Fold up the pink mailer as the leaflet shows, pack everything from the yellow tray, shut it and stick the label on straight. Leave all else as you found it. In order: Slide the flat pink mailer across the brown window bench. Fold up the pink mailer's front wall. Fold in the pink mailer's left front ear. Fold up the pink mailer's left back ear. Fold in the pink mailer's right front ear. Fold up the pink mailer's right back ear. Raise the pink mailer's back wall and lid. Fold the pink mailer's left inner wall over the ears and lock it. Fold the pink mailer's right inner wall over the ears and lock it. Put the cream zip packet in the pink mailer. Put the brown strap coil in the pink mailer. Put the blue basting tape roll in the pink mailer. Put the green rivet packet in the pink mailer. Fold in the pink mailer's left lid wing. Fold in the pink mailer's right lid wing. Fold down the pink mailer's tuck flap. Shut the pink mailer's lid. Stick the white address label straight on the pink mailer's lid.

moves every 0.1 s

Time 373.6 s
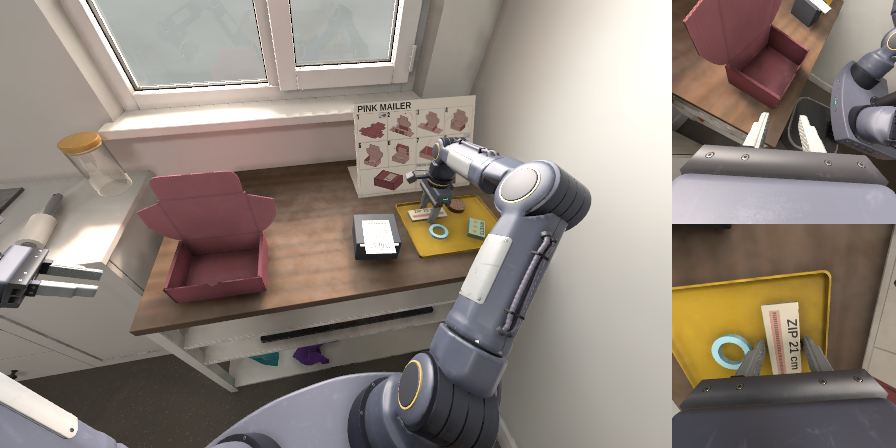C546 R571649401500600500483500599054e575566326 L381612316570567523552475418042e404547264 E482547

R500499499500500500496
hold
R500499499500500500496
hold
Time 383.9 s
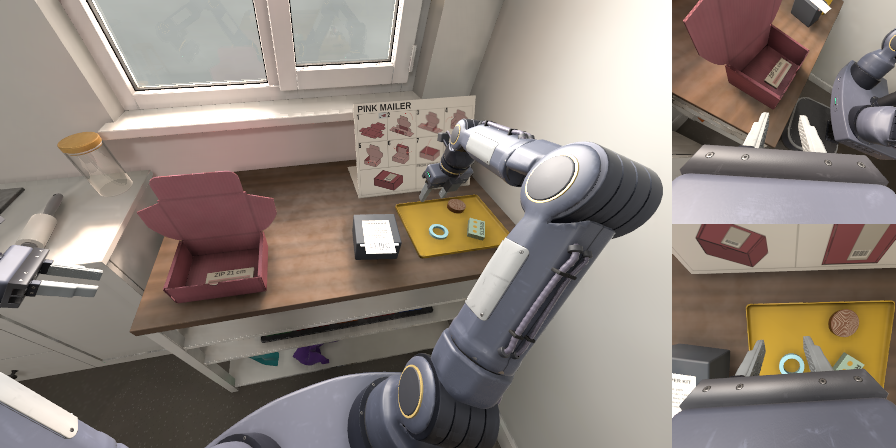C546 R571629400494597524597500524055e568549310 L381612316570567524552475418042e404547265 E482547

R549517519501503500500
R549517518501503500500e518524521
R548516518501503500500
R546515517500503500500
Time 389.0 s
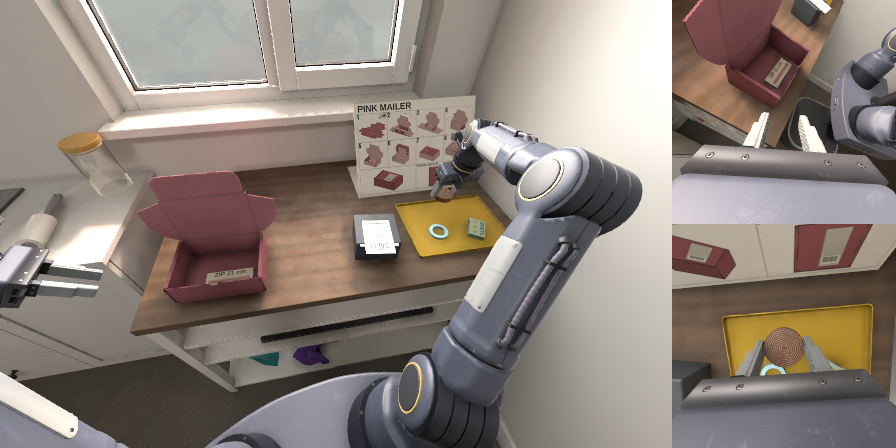C546 R576630404496597526598499518054e571553315 L381613316570567523552475418042e404547265 E482547

R449488480
R450489481
R449489481
R449489481
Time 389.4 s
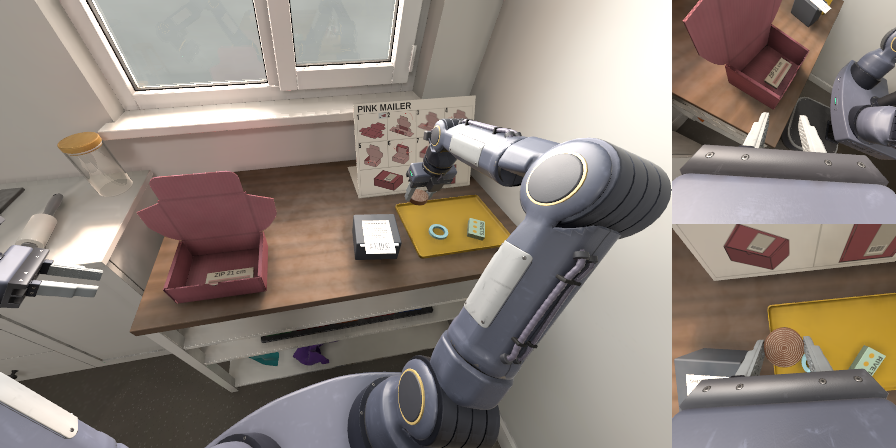C546 R554625395496597526598499518054e565546307 L381613316570567523552475418042e404547265 E482547

R450492481
R449496481
R448498481
R448500481
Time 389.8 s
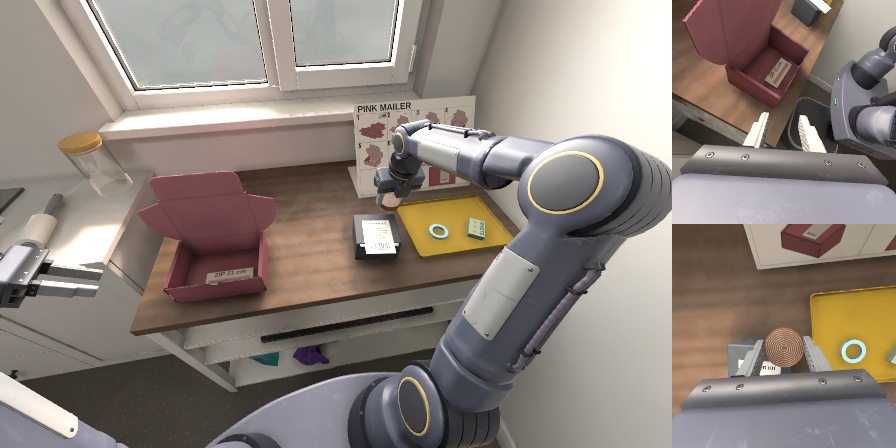C546 R532624387496597526598499518054e561542303 L381613316570567523552475418042e404547265 E482547

R450500481
R450500481
R450500481499501501500
R449501480
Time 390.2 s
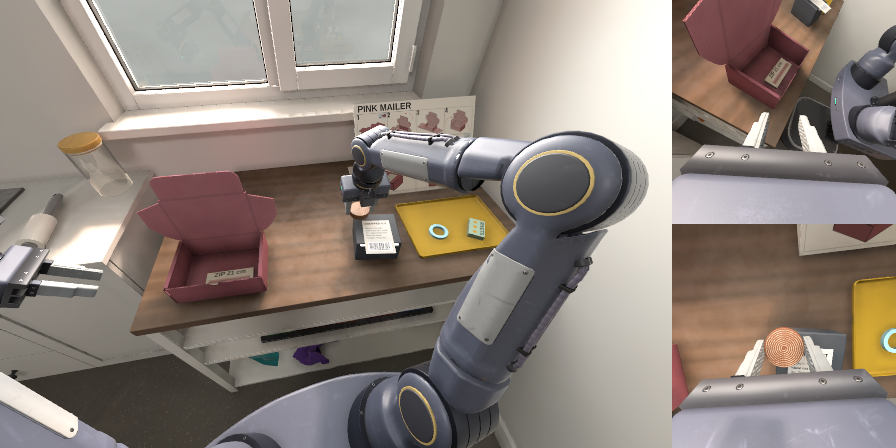C546 R510624379496597525599500517054e556541303 L381613316570567523552475418042e404547265 E482547

R448500480500500500500
R450500480e483502510
R461500481
R472500482
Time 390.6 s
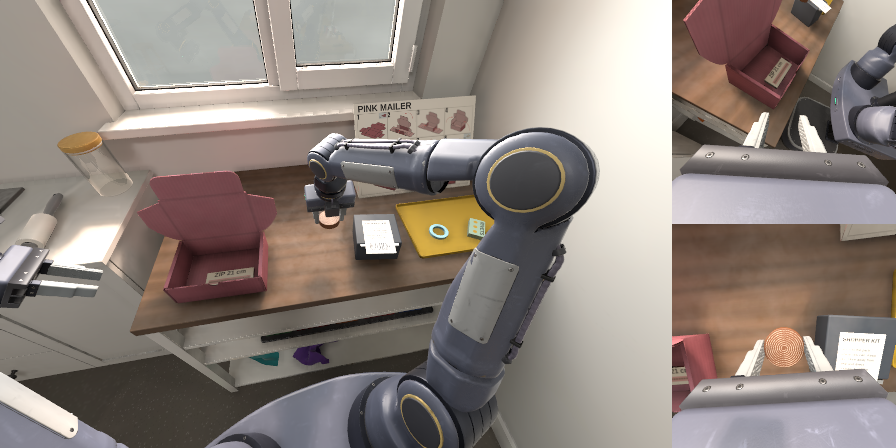C546 R491624371496597525599500517054e549541306 L382613316570567523552475418042e404547265 E482547

R476500481
R475500482
R465500485
R454500489
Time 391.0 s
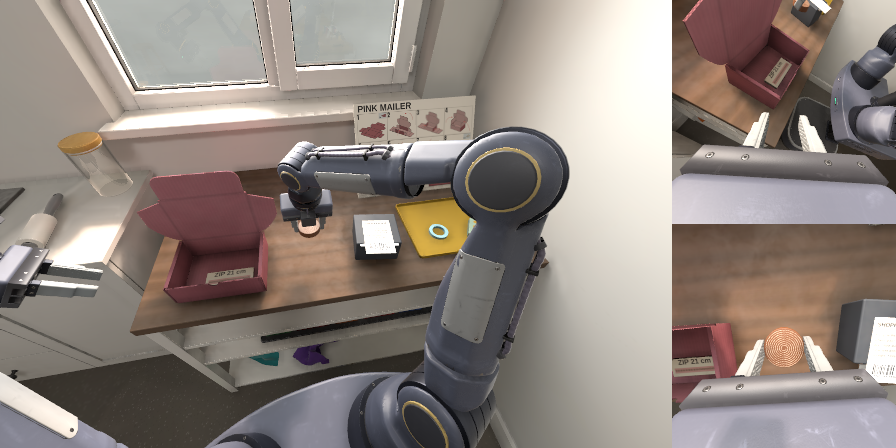C546 R477625364496597525599500517054e543541308 L381612316570567524552475418042e404547265 E482547

R448500491
R446501491
R446502490
R447502491
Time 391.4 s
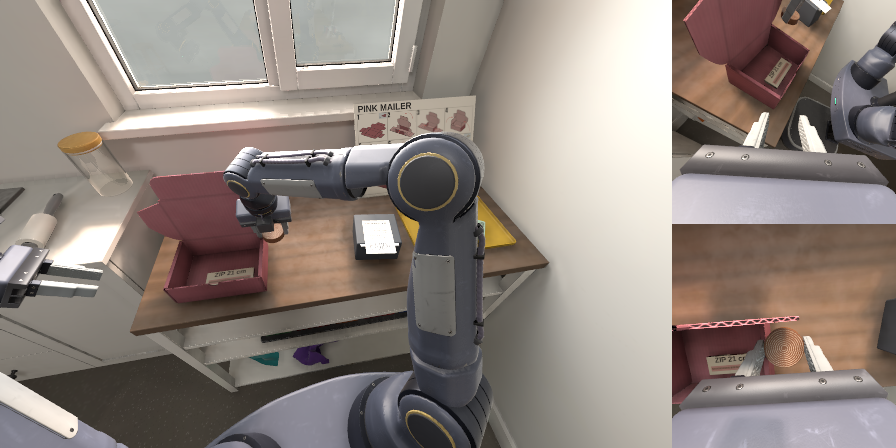C546 R454626360496597525599499517054e526545313 L382613316570567524552475418042e404547265 E482547

R447502491
R448503491500501501500
R447503491
R447502491
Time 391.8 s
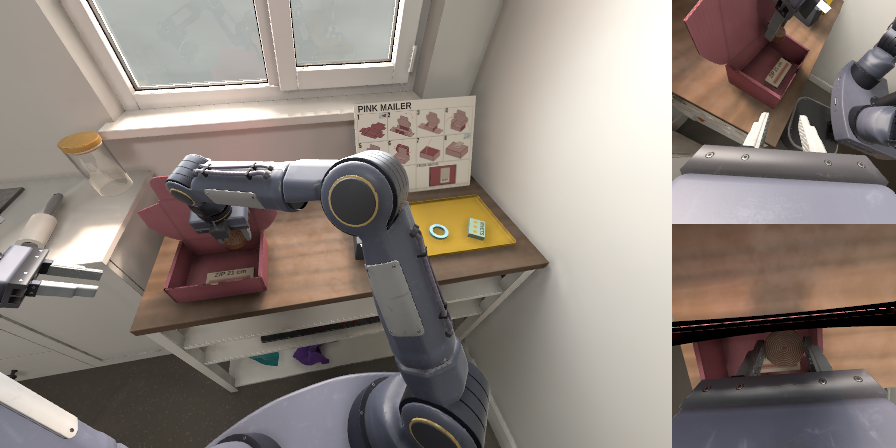C546 R430627356496597525599500516054e507553314 L382613316570567524552475418042e404547265 E482547

R447502491
R451503492
R471502495
R491499498
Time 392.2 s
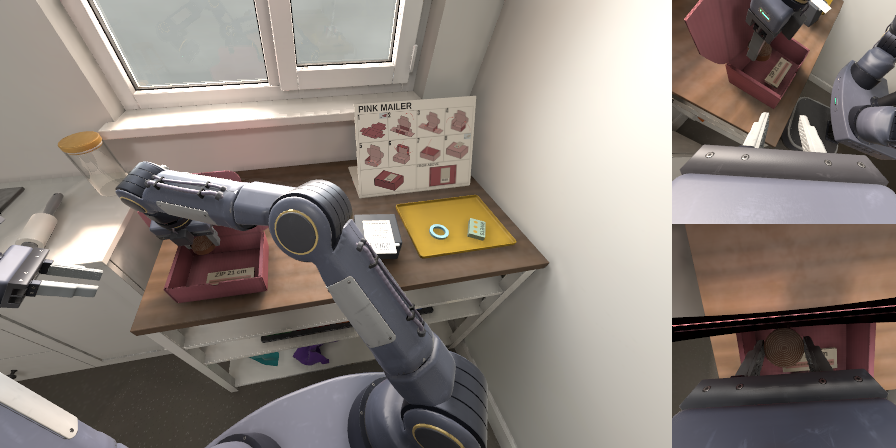C546 R414628354496597525599500516054e490563313 L382613316570567524552475418042e405547265 E482547

hold
hold
hold
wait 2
R502500500e500503504
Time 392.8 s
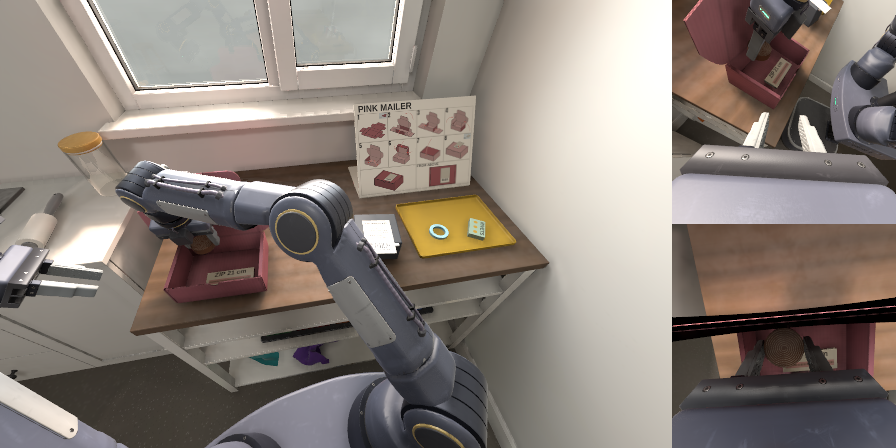C546 R414628354496597525599500516054e490563313 L382613316570567524552475418042e404547265 E482547

hold
hold
hold
R502515499
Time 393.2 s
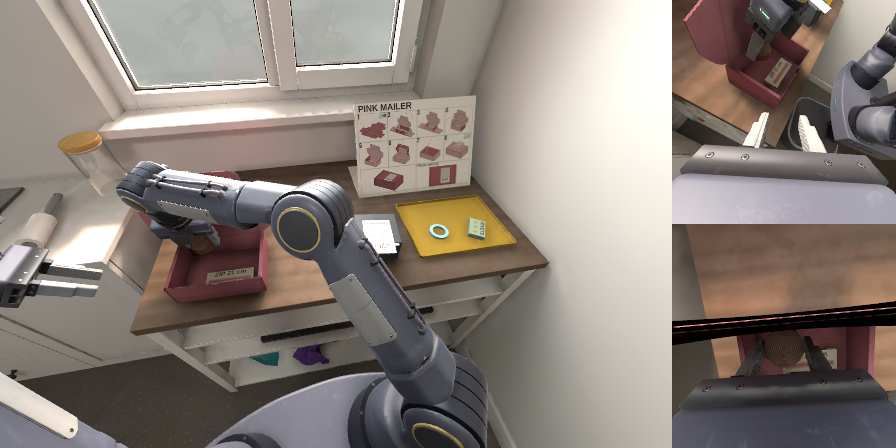C546 R414629354496597525599500516054e490564313 L382612316570567524552475418042e404547265 E482547

R503533499
R503541500
R502537500
R502528499
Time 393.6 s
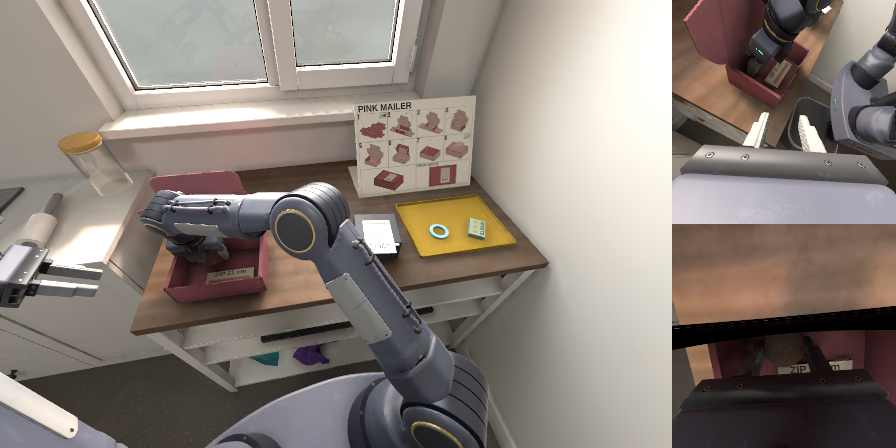C546 R415646354496597525599500516054e489567315 L382612316570567524552475418042e404547264 E482547

R501515499
hold
R501501499
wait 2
R501499499500500500511
hold
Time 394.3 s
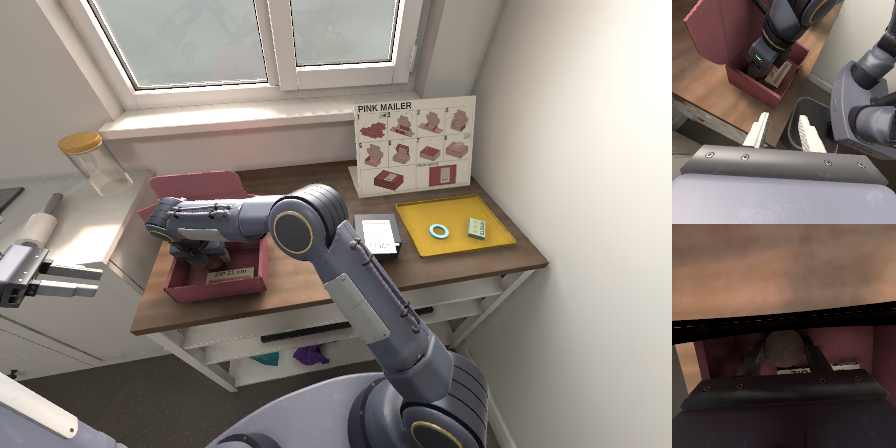C546 R415648354496597525599500516054e489568316 L382612316570567524552475418042e404547264 E482547

hold
hold
hold
hold
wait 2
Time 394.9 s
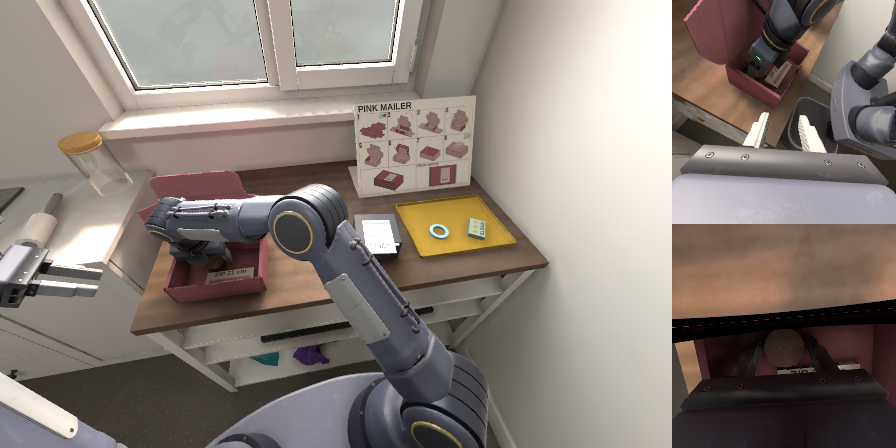C546 R415648354496597525599500516065e489568316 L382612316570567524552475418042e404547265 E482547

R501487500
R501473500
R501459499
R505451499
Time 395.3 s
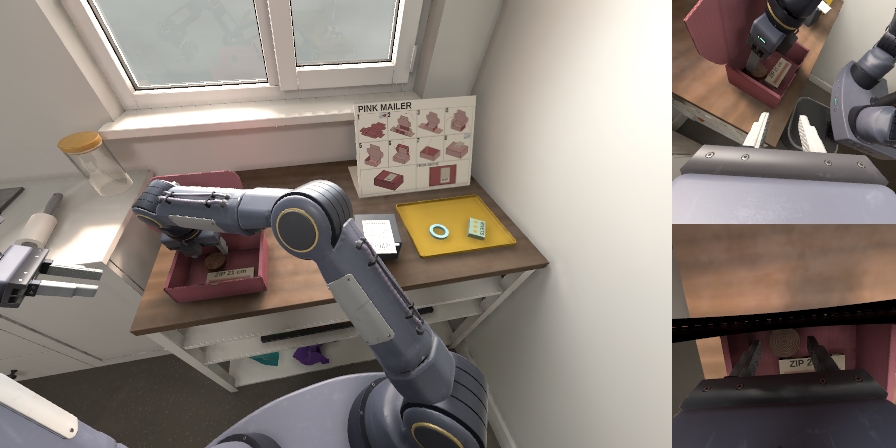C546 R415635354496597525599500516065e490565314 L382612316570567524552475418042e404547264 E482547

R521459502
R538472506e534476503
R551485508e544474505
R554495507e545477503
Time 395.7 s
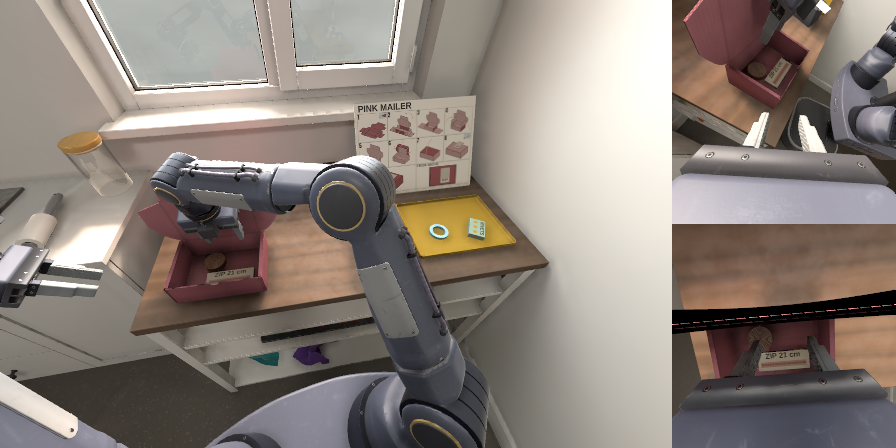C546 R431625356496597525599500516065e504555314 L382613316570567523552475418042e404547265 E482547

R557498508e546479500
R556498508e543483498
R556498508e542485496
R556498509500500499500e542487494
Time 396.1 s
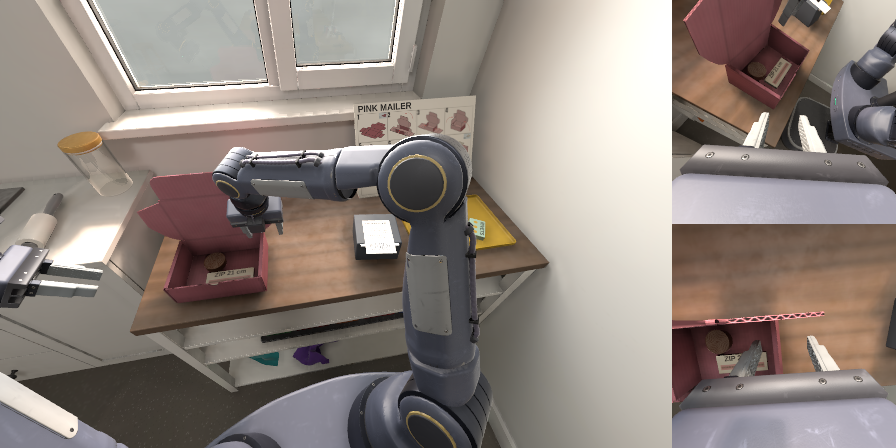C546 R455625360496597525599500516065e524546313 L382613316570567523552475418042e404547265 E482547

R556498509
R557499508
R556499508500499500500
R555499509
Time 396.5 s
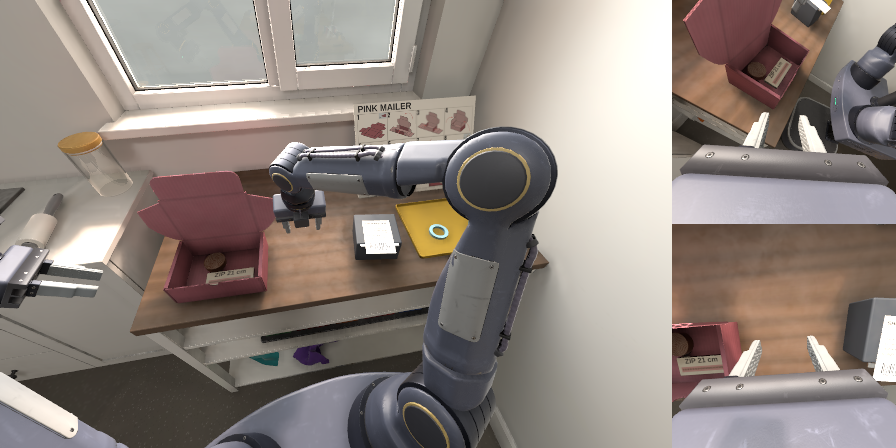C546 R479624364495597525598500517065e541542308 L382613316570567523552475418042e404547265 E482547

R557500511
R556500512
R556499511
R555499509
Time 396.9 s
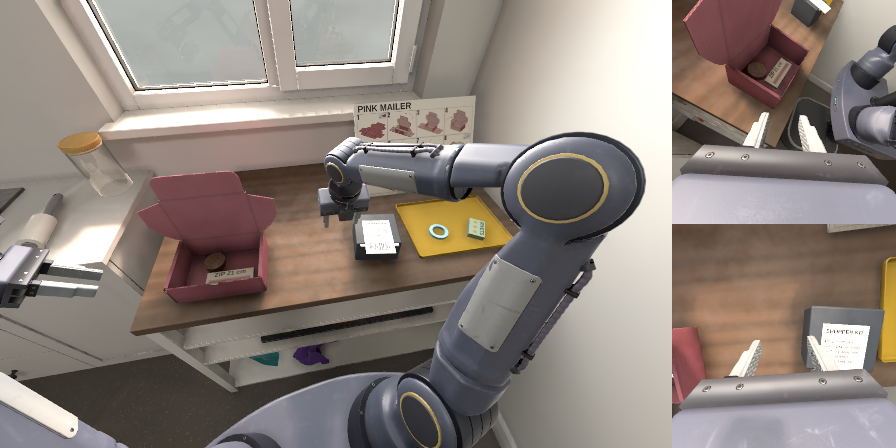C546 R503624369495597525598500517065e554540301 L381613316570567523552475418042e404547265 E482547

R555499509
R556499509
R556499509
R557499509500499500500
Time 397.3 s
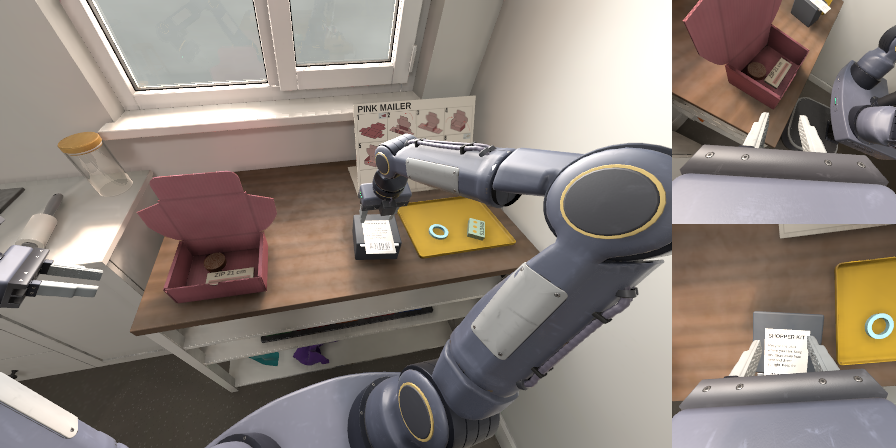C546 R527624374495597525598500517065e561539294 L381613316570567523552475418042e404547265 E482547

R555499509
R556499509
R555500509
R555502509
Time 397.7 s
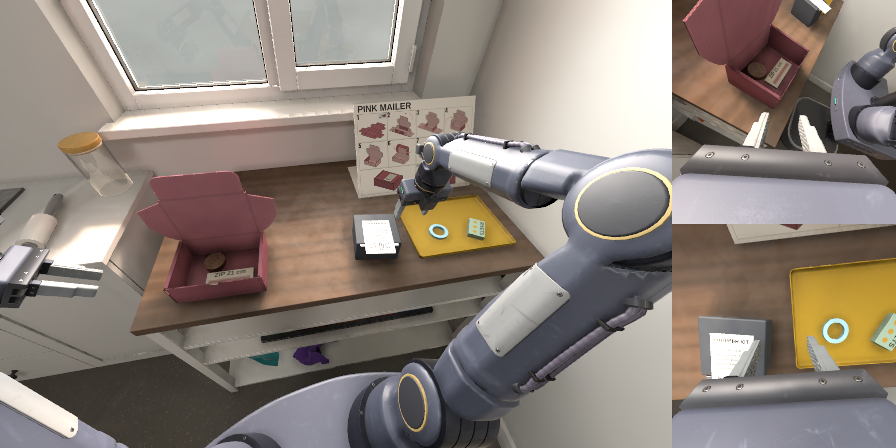C546 R551625378495597525598500518065e565539291 L381613316570567524552475418042e404547265 E482547

R553510508
R550520507
R545529507
R539533506
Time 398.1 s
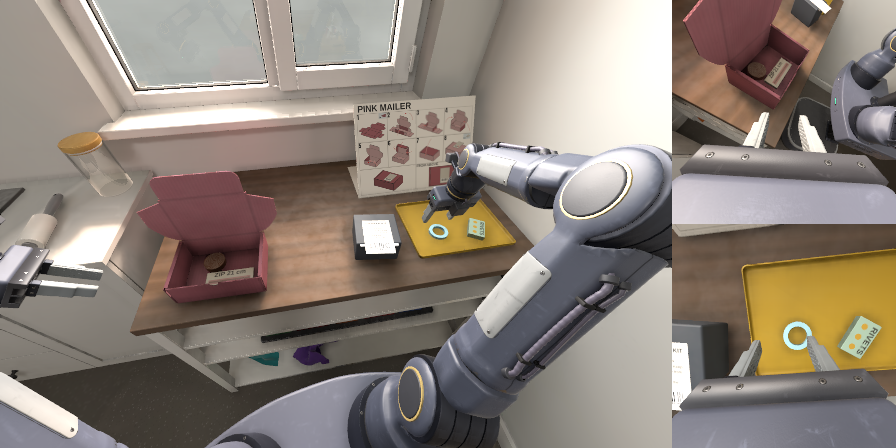C546 R571635382495597525598500518065e567542296 L381613316570567524552475418042e404547265 E482547

R523521503
R508507500
R500499499501500499500
hold
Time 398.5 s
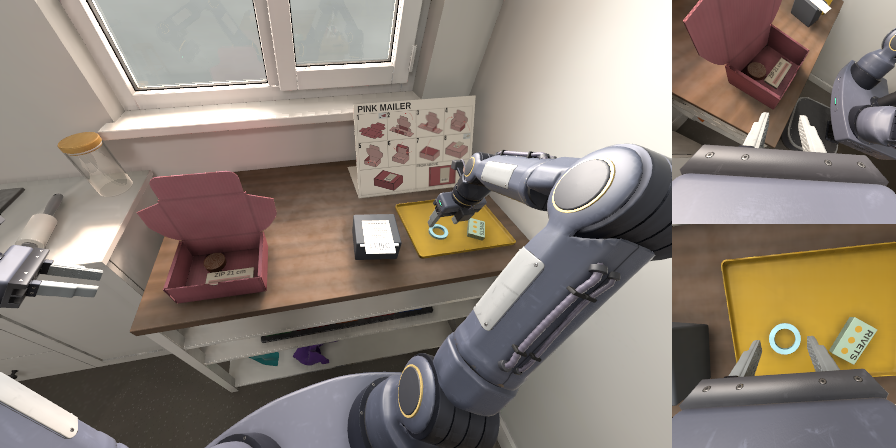C546 R575638382496597525598500518065e568544299 L381613316570567524552475418042e404547265 E482547

hold
hold
hold
R499499499
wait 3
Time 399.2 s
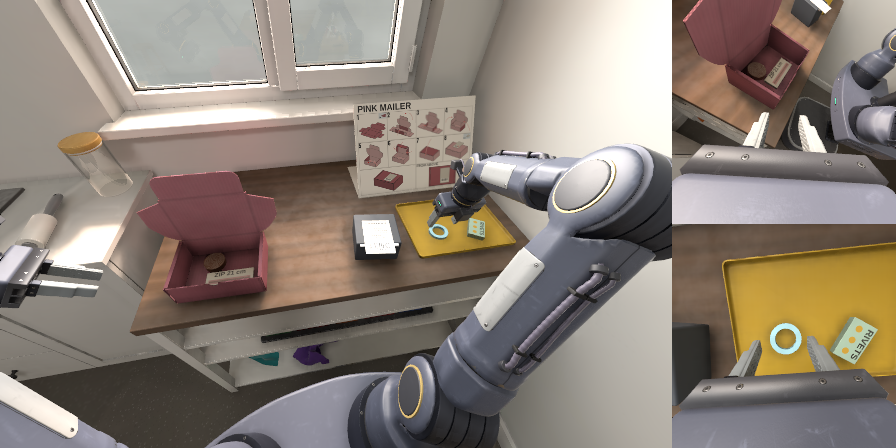C546 R575638382496597525598500518065e568543299 L381613316570567523552475418042e404547265 E482547

R500506499500500500507
R500512499
R500515500
R500515500
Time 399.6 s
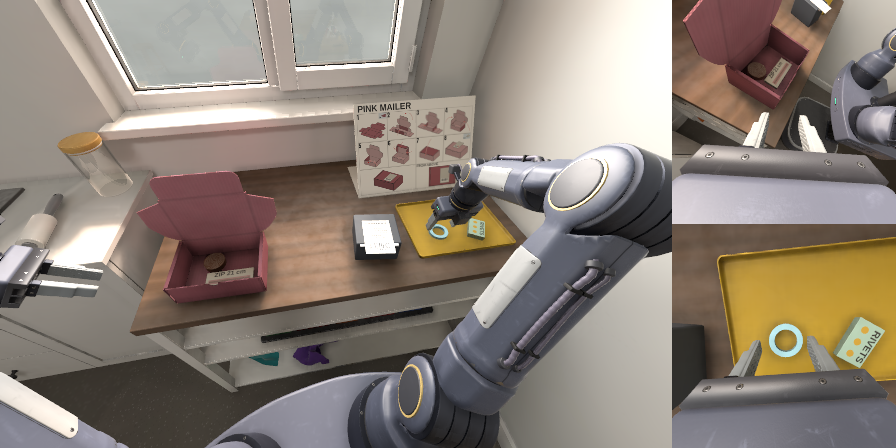C546 R575642382496597525598500518067e568544301 L381613316570567523552475418042e404547265 E482547

R500515499
R500514499
R500509499
hold
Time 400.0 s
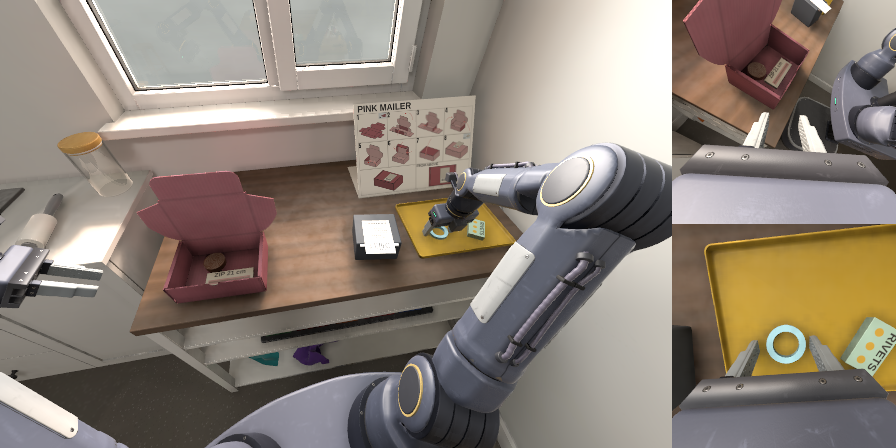C546 R575648382496597525598500518072e569546304 L381613316570567523552475418042e404547265 E482547

hold
hold
R500499500500500500496
hold
hold
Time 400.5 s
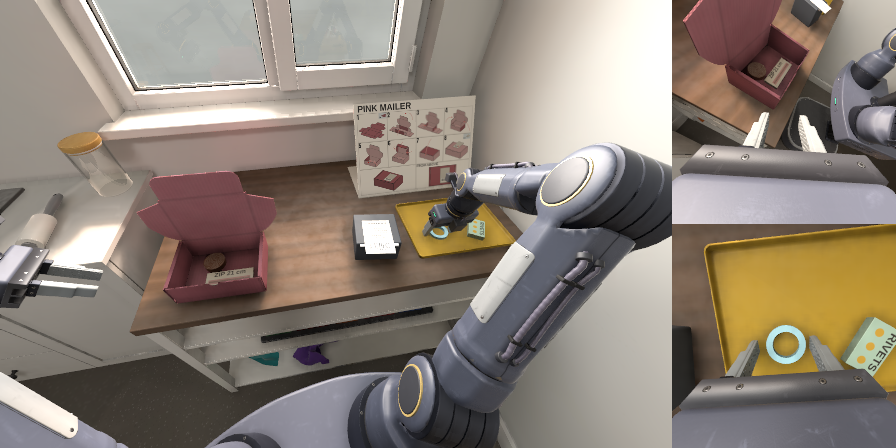C546 R575648382496597525598500518072e569546304 L381613316570567524552475418042e404547265 E482547

hold
hold
R500499499500500500496
hold
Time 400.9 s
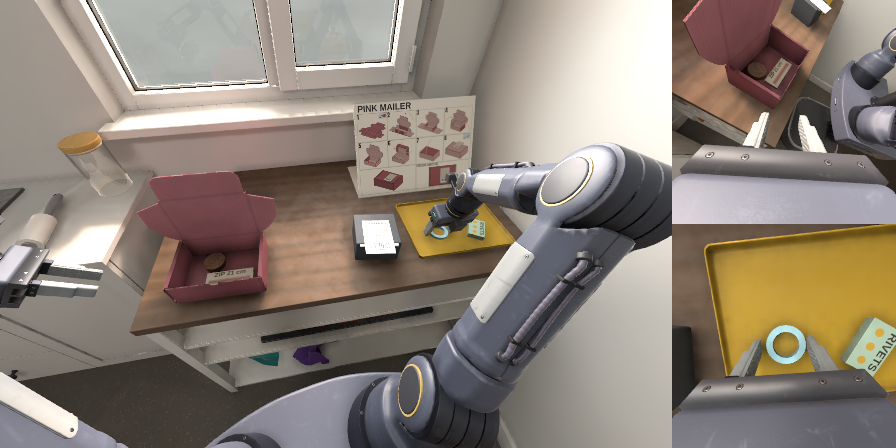C546 R575648382496597525598500518064e569546304 L381613316570567523552475418042e404547265 E482547

R500499499500500500496
hold
R500500499500500500496
hold
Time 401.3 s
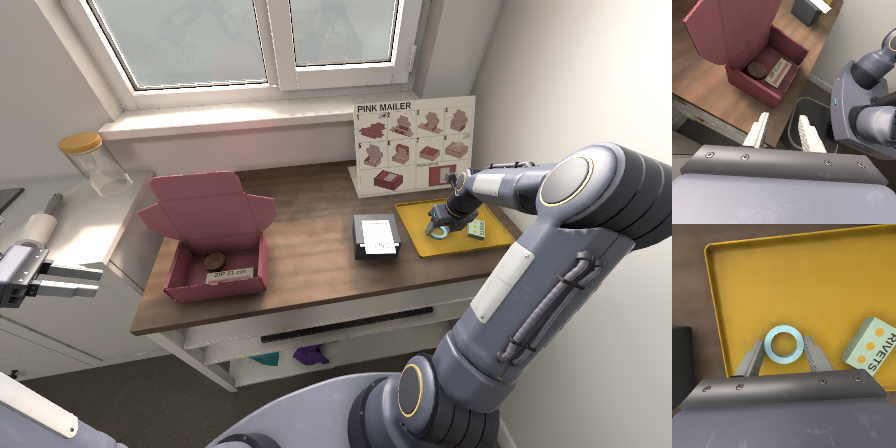C546 R574648382496597525598500518056e569546304 L381613316570567523552475418042e404547265 E482547

R501500499500500500496
hold
R500499500
hold
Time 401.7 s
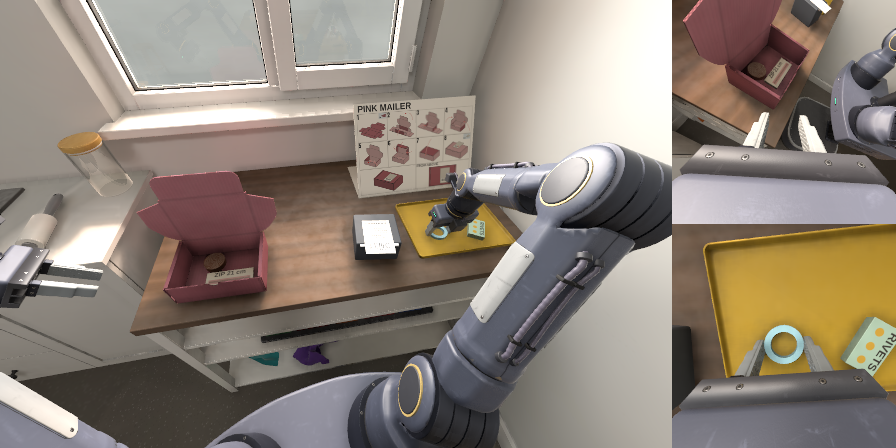C546 R575648382496597525598500518055e569546304 L381613316570567523552475418042e404547265 E482547

R500499499
R500499499501500500506
hold
hold
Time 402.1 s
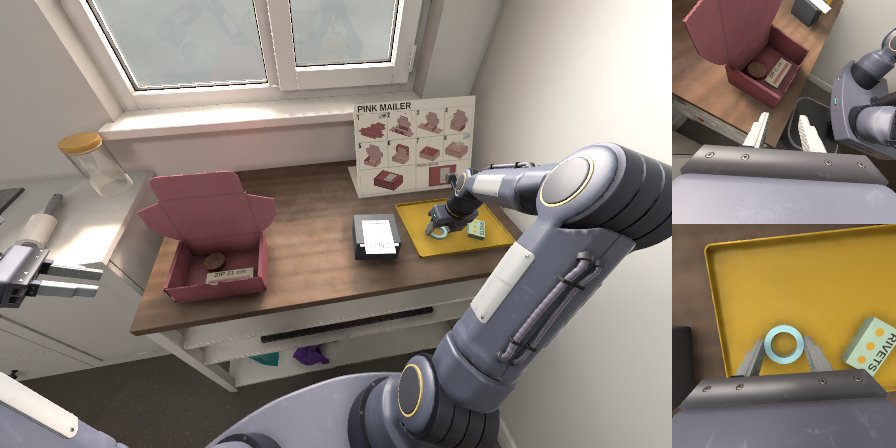C546 R574648382496597526598499518055e569546304 L381613316570567523552475418042e404547265 E482547

R500493499
R500484499
R495468498
R487457497
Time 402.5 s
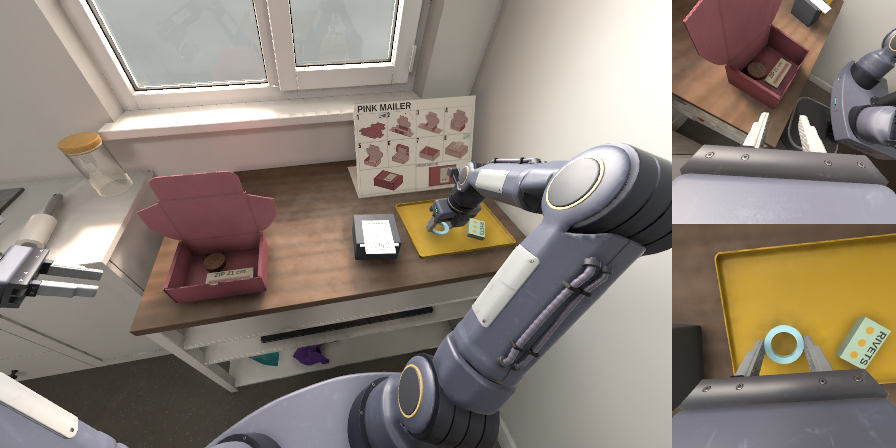C546 R574641382496597526598499518055e568544300 L381613316570567523552475418042e404547265 E482547

R472460494
R459470492
R451477491
R449481490499500501500
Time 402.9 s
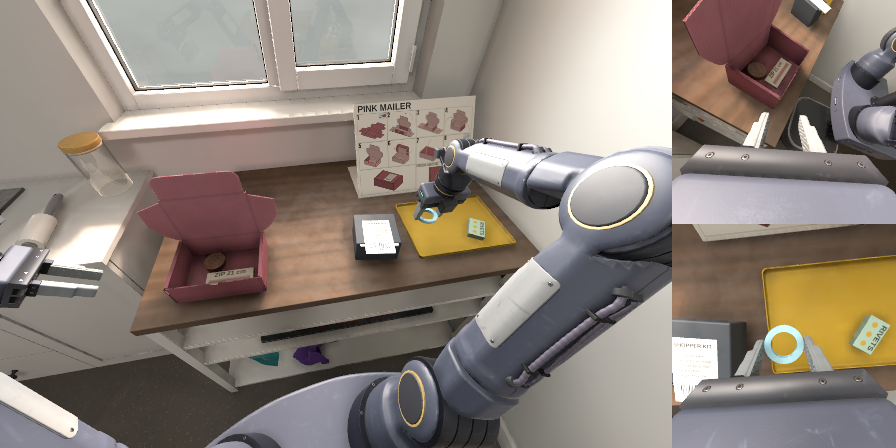C546 R558627379496597526598499518055e565540292 L381613316570567523552475418042e404547265 E482547

R447488489
R448495490
R447499489500500500500
R446500489
